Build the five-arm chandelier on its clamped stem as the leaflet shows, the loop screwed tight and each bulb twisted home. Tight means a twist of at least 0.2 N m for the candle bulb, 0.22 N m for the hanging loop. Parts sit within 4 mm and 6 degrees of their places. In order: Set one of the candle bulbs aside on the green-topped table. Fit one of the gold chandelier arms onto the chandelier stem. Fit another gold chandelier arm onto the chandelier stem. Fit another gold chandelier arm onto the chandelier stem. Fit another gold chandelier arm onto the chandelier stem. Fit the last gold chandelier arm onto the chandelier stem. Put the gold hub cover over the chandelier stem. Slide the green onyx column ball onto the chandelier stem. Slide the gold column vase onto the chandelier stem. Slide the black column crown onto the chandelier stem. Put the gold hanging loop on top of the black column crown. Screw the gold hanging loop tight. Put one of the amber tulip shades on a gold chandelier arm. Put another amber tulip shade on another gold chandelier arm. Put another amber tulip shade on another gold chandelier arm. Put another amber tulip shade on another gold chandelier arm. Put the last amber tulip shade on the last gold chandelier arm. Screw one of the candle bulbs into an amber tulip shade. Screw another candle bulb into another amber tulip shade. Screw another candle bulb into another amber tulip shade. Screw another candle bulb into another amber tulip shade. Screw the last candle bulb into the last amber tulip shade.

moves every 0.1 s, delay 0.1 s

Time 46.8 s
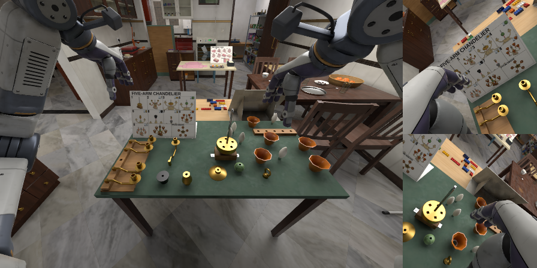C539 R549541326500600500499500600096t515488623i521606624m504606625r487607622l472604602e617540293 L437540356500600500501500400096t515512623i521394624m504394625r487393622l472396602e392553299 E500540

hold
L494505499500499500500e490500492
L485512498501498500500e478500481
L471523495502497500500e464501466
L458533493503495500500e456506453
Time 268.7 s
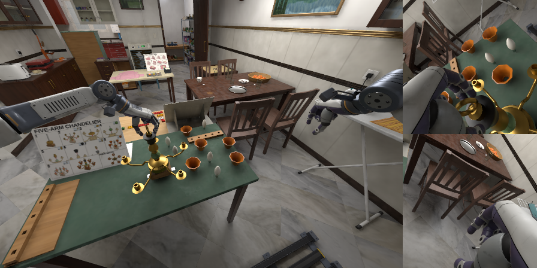C539 R605573351501600509516491598026t515518624i515576625m507543574r490540566l479539559e640550253 L440594367499600499417499444041t515481624i524425625m506425626r490459565l479460559e380541285 E500540

L500497500501460499500e494477485
L500497500500461499500
L500497500500461500500
L501497500500461500500e503497503
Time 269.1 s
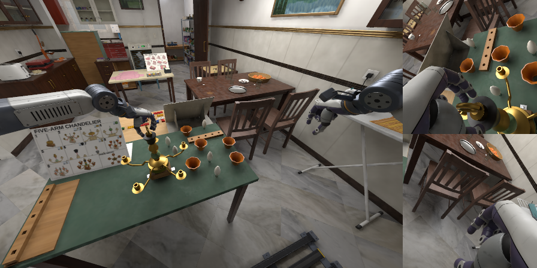C539 R605573351502600509516491598026t515518624i515576625m507543574r490540566l479539559e640550253 L440592367500600500461500408041t515481624i524425625m506425626r490460566l479460559e379532281 E500540

L500497499500458500500e505508510
L499498500499452500500
L500497500500446500500
L501496500500444500500
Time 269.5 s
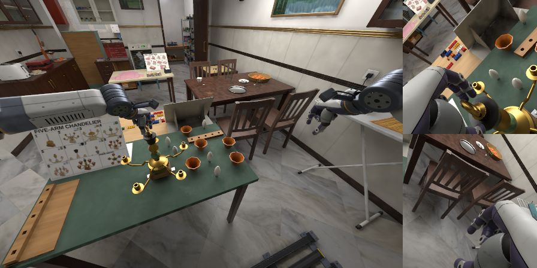C539 R605573351502600509516491598026t515518624i515576625m507543574r490540566l479539559e641550253 L440591367501600500528500404041t515481624i524425625m506425626r490460566l479460559e384532288 E500540

L501496499500443501500e540487532
L501497499499443501500e545485531
L501496499499443500500
L502496498499443500500e545497527
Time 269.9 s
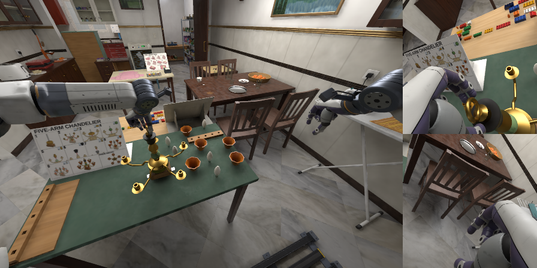C539 R605574351502600509516491598026t515518624i515576625m507543574r490540566l479539559e640550253 L440589367501600501589500455041t515481624i524425625m506425626r490460566l479460559e400527300 E500540

L502498498498448500500e544494522
L502497498498457500500e537493516
L502496499499471500500t500491500i500510500m500510500e525494509
L501498499499486500500t500489500i500512500m500512500
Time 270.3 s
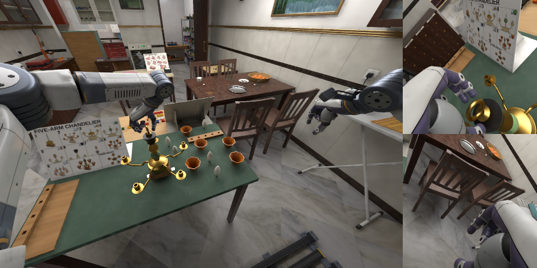C539 R605574351502600509516491598026t515518624i515576625m507543574r490540566l479539559e640550253 L440588366500600501599500515037t515479624i524427625m506427626r490460566l479460559e415525306 E500540

Lt500489500i500511500m500511500
Lt500497501
Lt500498500
Li500502499m500502499
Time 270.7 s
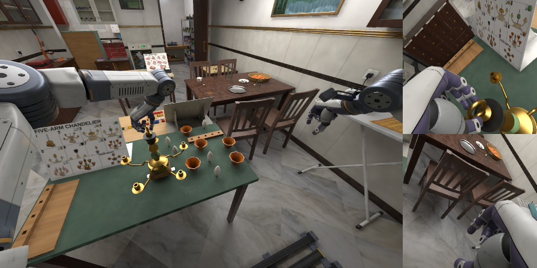C539 R605573351502600509516491598026t515518624i515576625m507543574r490540566l479539559e640550253 L441588366500600500598500519017t515470625i524438626m506438626r490460566l479460559e416525307 E500540

L500500500500504500500t500493498i499504499m500504498r500500499l500500499
L500500500500513500500t500499500i500501500m500501500r500499500l500501500
L499499500500524500500t500494499i499502500m500502500r500500499l500500499
L498499500500537500500t500502501i500498501m500498501r500500501l500500501e476491485
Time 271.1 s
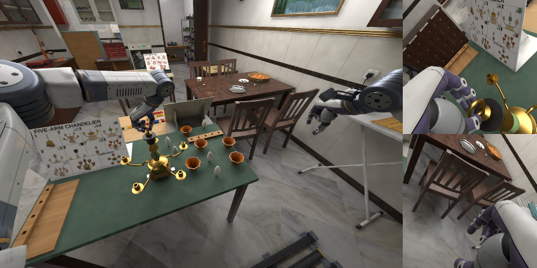C539 R605574351501600509516491598026t515518624i515576625m507543574r490540566l479539559e640550253 L440588366500600500600500506012t515467624i524440625m506440625r490460566l479461559e414524306 E500540

L498500500501546500500
L498500500501549500500e464495477
L498500501500549500500t499501500i501499500
L498500502500550500500t498500500e461504473
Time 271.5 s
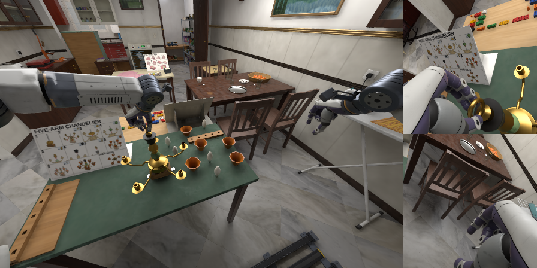C539 R605573351501600509516491598026t515518624i515576625m507543574r490540566l479539559e640550253 L440588366500600500578500437015t517469625i523439626m506439625r490460566l478461560e398522296 E500540

L499500502501550500500
L500500502501549500500t497499500
L500500502500548499500e470515475
L500500502500546499500
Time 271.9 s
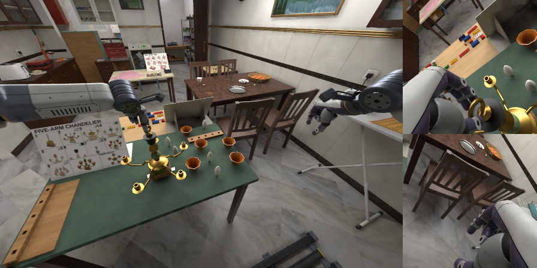C539 R605573351502600509516491598026t515518624i515576625m507543574r490540566l479539559e641550253 L439588367500600499517499401016t517469625i524438626m506439625r490460566l478461560e384527285 E500540

L501499502501544500500t496498499
L501499502501536500500
L501499501501527500500t495498499i501501499
L501499501501515500500t494497499
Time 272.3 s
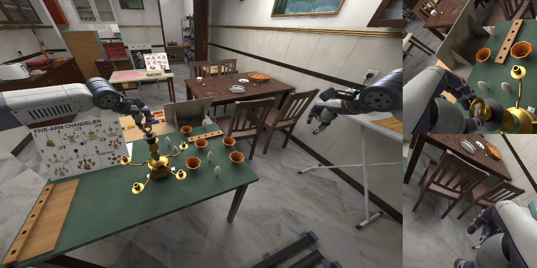C539 R605573351502600509516491598026t515518624i515576625m507543574r490540566l479539559e641550253 L439588367500600500466500406017t518470625i523437626m506439625r490460566l478461560e379533281 E500540

L502499500t493496499i501502499
Lt492496499
Lt492495498
L501499500500502500500t492495498i501502500
